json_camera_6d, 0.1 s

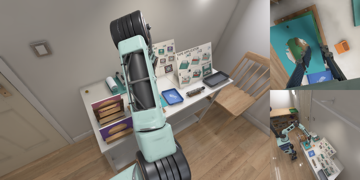R 81 37 885, -1 70 72, -42 -65 63, 30. Base. Head -29 46. Camera 767, 0 -70 -72
{"arm": {"position": [0.081, 0.037, 0.885], "rotation": [-0.905, 0.297, -0.304, -0.425, -0.652, 0.628], "gripper": 0.030}, "base": [0.000, 0.000, 0.000], "head": [-0.500, 0.799]}

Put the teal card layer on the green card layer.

{"arm": {"position": [0.062, 0.039, 0.889], "rotation": [-0.882, 0.335, -0.332, -0.471, -0.629, 0.618], "gripper": 0.017}, "base": [0.000, 0.000, 0.000], "head": [-0.500, 0.799]}
